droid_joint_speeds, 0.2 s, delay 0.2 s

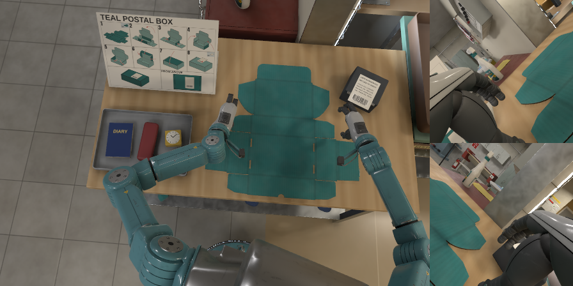R joints 53 26 -59 73 30 -29 26, 658 -116 72, 37 17 -91, 83 38 40, 66, tips 15 6 125, 21 87 125, 4 88 125. L joints 39 46 -59 104 -7 -56 76, 566 252 58, 41 4 -91, -91 -9 -42, 67, tips 15 -6 125, 21 -87 125, 4 -88 125. Torso joints 363. Base. Camera 85 144 1249, 29 10 -95, 33 -94 0

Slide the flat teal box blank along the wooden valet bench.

[0.02, -0.09, -0.08, -0.26, 0.09, 0.17, -0.08, 0.31, 0.000, 0.000, 0.000, 0.000, 0.000, 0.000, 0.000, 0.000, 0.000, -0.02, -0.06, 0.00, -0.12, -0.05, 0.07, 0.02, 0.30, 0.000, 0.000, 0.000, 0.000, 0.000, 0.000, 0.000, 0.000, 0.000, 0.000, -0.001, -0.001, 0.00]
